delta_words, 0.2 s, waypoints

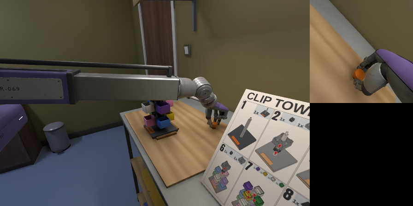R 244 358 635, 0 100 1, 82 -1 57, 25, tips 15 28 121, 24 68 123, 7 68 123, -8 30 74, -17 31 65. Base. Camera 395, -3 34 94, 100 10 0

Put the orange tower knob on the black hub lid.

R left 1 up 17 close 15t501510497i499492499m500493499r500499496l501499496 B500500500
